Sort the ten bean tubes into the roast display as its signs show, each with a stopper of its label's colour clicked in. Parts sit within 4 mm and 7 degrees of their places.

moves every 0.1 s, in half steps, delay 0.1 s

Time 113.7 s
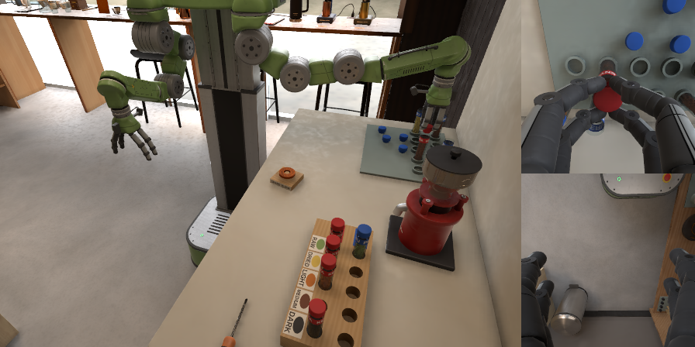C537 R380656488500600500594500466126t518426647i518574647m482574647r482426647e402621556 L644640493500600500532500595002t519508646i518490646m482491646r482508646e569589505

Lr500488495
L498498500
hold
hold
L498504498
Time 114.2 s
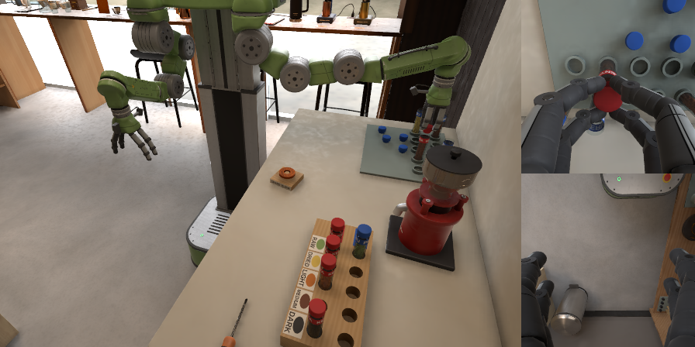C537 R380656488500600500594500466126t518426647i518574647m482574647r482426647e402621556 L644640493500600500532500595003t520508646i518490646m482491646r482509646e569589504

L500510498
L500516500
L498518500
L496528501
L496534501
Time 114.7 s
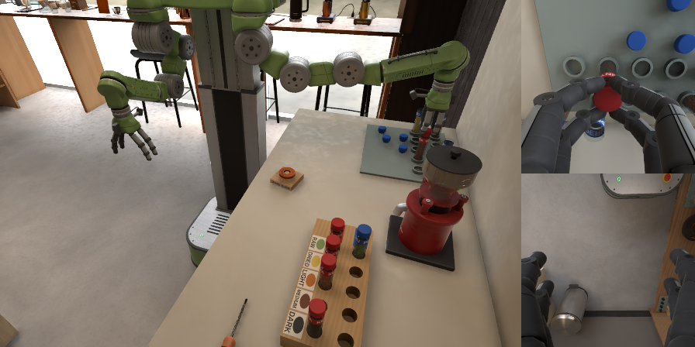C537 R380656488500600500594500466126t518426647i518574647m482574647r482426647e402621556 L644644493500600500532500595003t520508646i518489646m482491646r482509646e569591504

L494542501
L492558502t499490496i500515494m500514494r500485494
L494560501t499489495i500517493m500515493r500483492
L496554501t498488494i500519492m500517492r500482491
L500530500
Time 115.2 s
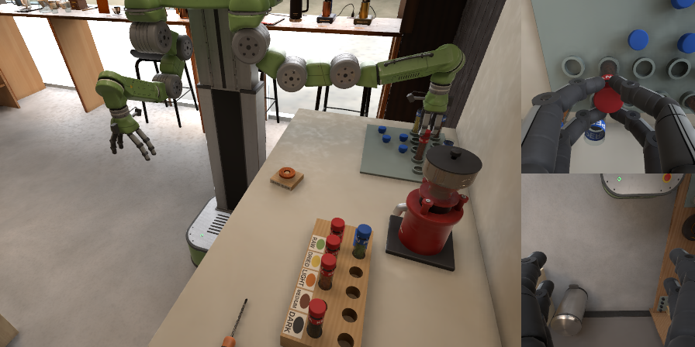C537 R378656488500600500594500466126t518426647i518574647m482574647r482426647e402621556 L644646493503600499533500595002t520508646i518489645m482492645r482509646e568594504

L500502502t498489495r500482492
L500482502
L498468502
L494460501t498491496i500517493m500514494r500485493
L492466502t498493497i500514495m500511495r500487495
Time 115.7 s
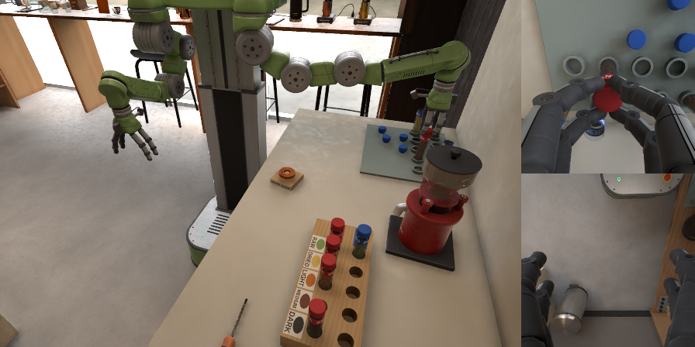C537 R380655487499600500594501466126t518426647i518574647m482574647r482426647e402621556 L645643493500600500532500595002t520507646i518489646m482492646r482509646e569590504

L494480501
hold
Lt498491496i500516494m500513494r500485494
L500500500t498490495i500517492m500515493r500484492
Lt498488494i500519491m500517492r500482491
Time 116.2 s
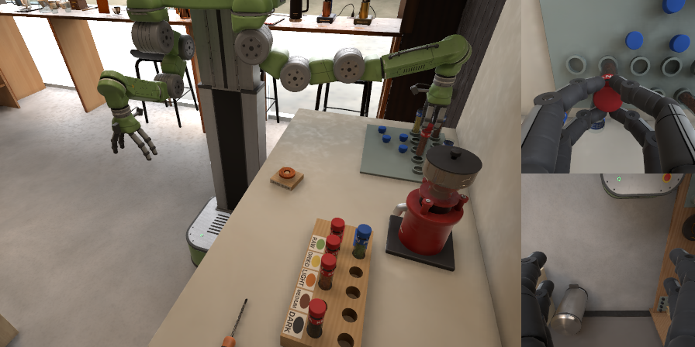C537 R380656488500600500594500466126t518426647i518574647m482574647r482426647e402621556 L644640493500600500532500595003t520508646i518489647m482492646r482509646e569588504

hold
hold
hold
hold
L478490482e486514492
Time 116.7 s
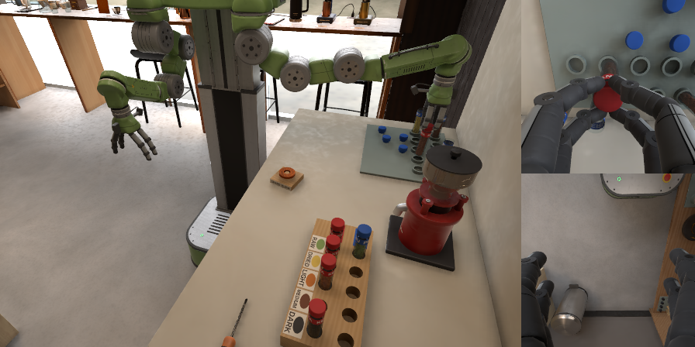C537 R379656488500600500594500466126t518426647i518574647m482574647r482426647e402621556 L644639493500600500532500595002t520507646i518489646m482492646r482509646e569588504

L456482464
L441476448
L431474440
L429472438
L432474442
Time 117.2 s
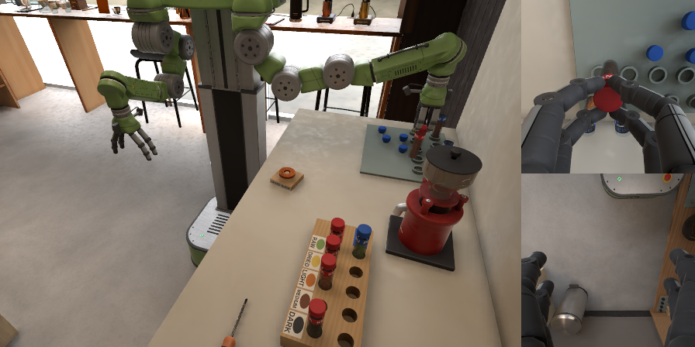C537 R379656488500600500594500466126t518426647i518574647m482574647r482426647e402621556 L632635481501600500532500595002t520507646i518489646m482492646r482509646e560591500

L444478450
L456484462
L475490478
L491494496
hold
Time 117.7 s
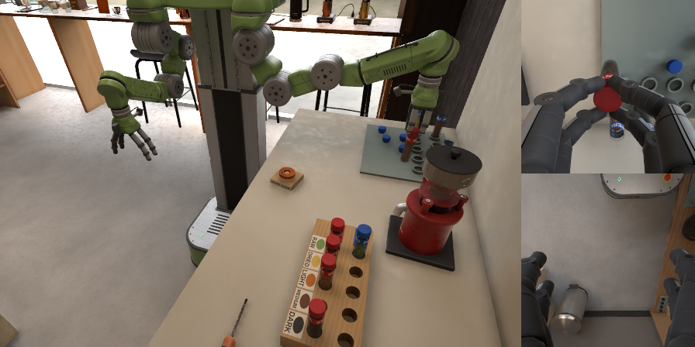C537 R379656488500600500594500466126t518426647i518574647m482574647r482426647e402621556 L621631471500600500532499595002t520507646i518489646m482492646r482509646e551590496

L498498502
hold
B503500500
B512499500
B526497500
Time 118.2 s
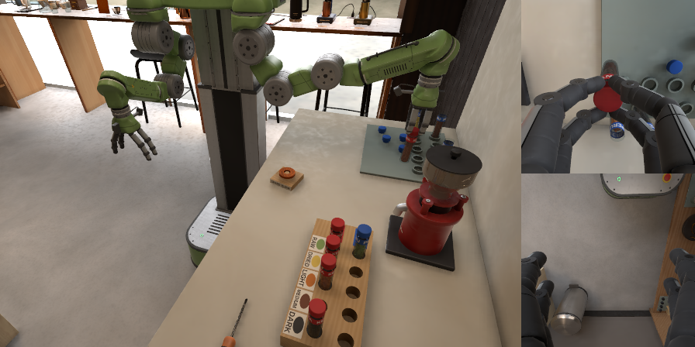C537 R379655487500600500594500466126t518426647i518574647m482574647r482426647e402621555 L621631471500600500532500595002t520507646i518489646m482492646r482509646e551589495

B539496500
B549495500
B554494500
B554494500
B549495500
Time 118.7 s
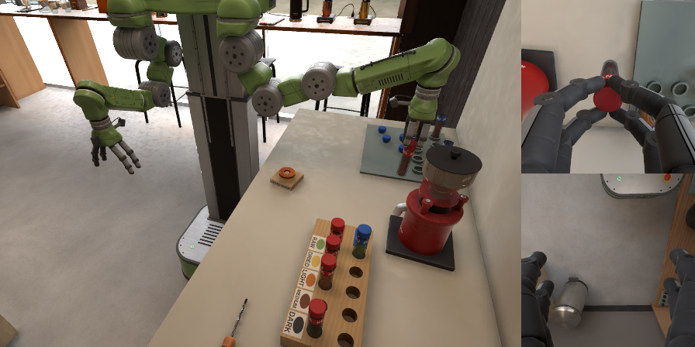C537 R369656465500600500594500466126t518426647i518574647m482574647r482426647e393621536 L610631449500600501532500595002t520507646i518489646m482492646r482509646e542589476

B540496500
B528497500
B514499500
hold
hold
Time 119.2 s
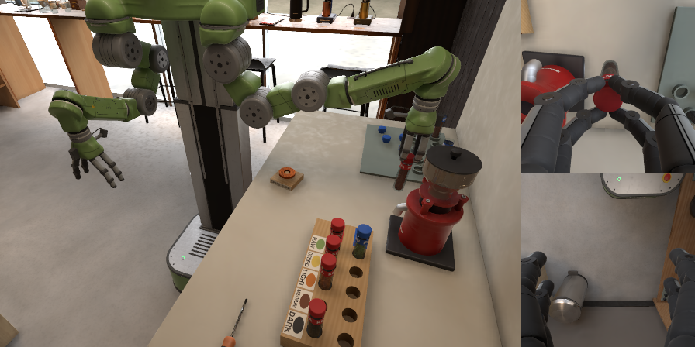C537 R362656451500600501594500466126t518426647i518574647m482574647r482426647e385621520 L603631434500600501532499595002t520507646i518489646m482492646r482509646e534589460

hold
hold
hold
hold
hold
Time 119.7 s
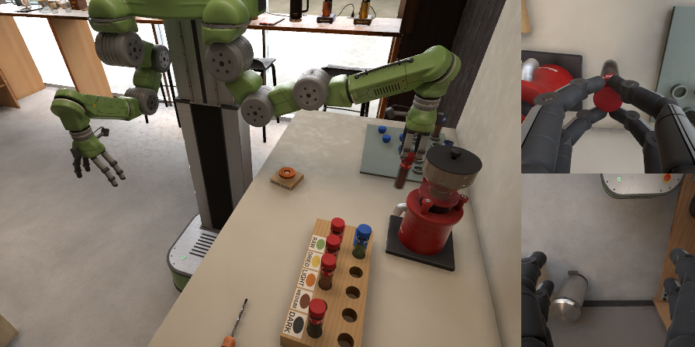C537 R362656452500600500594500466126t518426647i518574647m482574647r482426647e385621520 L604631435500600500532500595002t520507646i518489646m482492646r482509646e534589460

hold
hold
hold
hold
L491498496
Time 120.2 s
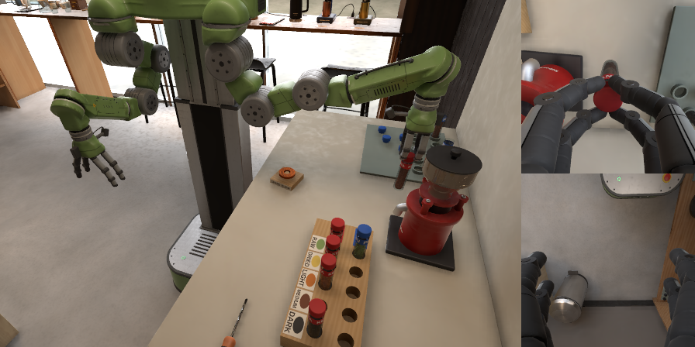C537 R362656452500600500594500466126t518426647i518574647m482574647r482426647e385621520 L604631436500600500532500595002t520507646i518489646m482492646r482509646e534589460

L486498492
L484496491
L484496493
L489498496
hold
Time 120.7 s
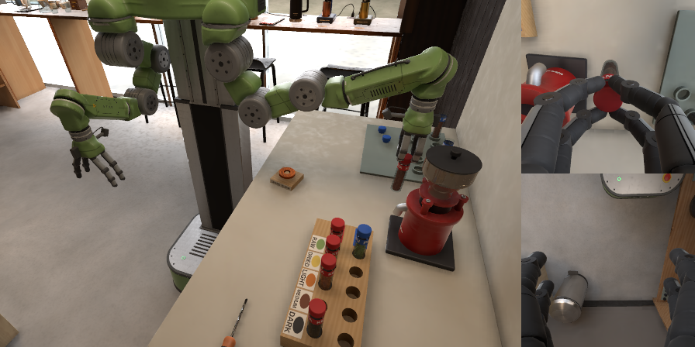C537 R362656452500600500594500466126t518426647i518574647m482574647r482426647e385621520 L601631433500600500532500595002t520507646i518489646m482492646r482509646e532590459

hold
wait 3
L498496502
hold
hold
hold
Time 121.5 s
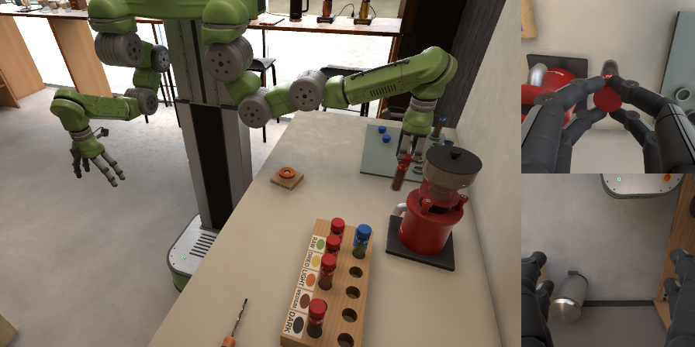C537 R362656452500600500594500466126t518426647i518574647m482574647r482426647e385621520 L601630433500600500532500595002t520507646i518489646m482492646r482509646e531589459

R498496500 L498492502
R498482500e500482500 L496480503e500484500
R498464502e500464500 L496464503e500466500
R498456502e500456500 L498454502e500456500
R498462502e500460500 L498458502e502460500
R498472500e500472500 L498468502e502472500
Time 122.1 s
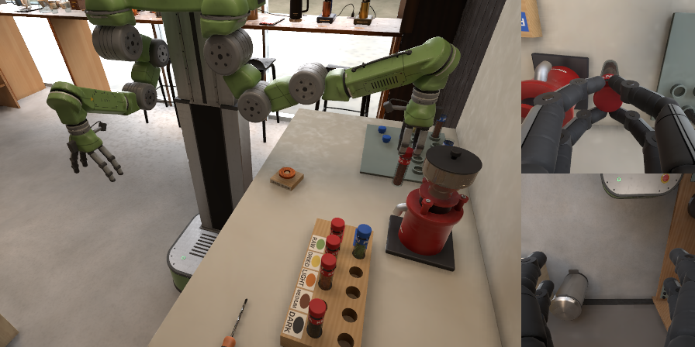C537 R362649452500600500594500466126t518426647i518574647m482574647r482426647e385615520 L601624433500600500532500595002t520507646i518489646m482492646r482509646e531583459

Le500488500
hold
L498498500
R498498502
hold
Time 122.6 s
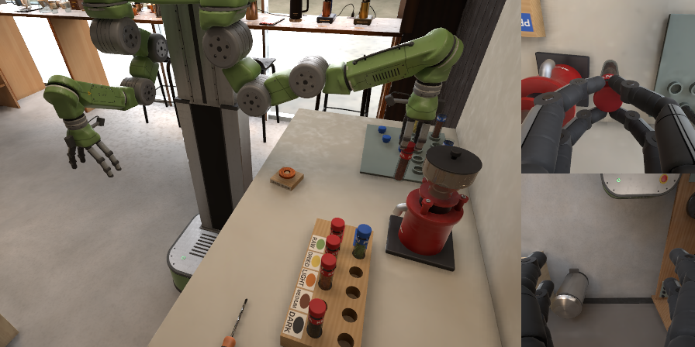C537 R362646452500600500594500466126t518426647i518574647m482574647r482426647e385611520 L601621433500600500532500595002t520507646i518489646m482492646r482509646e531580459

hold
L496504501
L493514497498500498500
L491520496
L491522496
L493514497
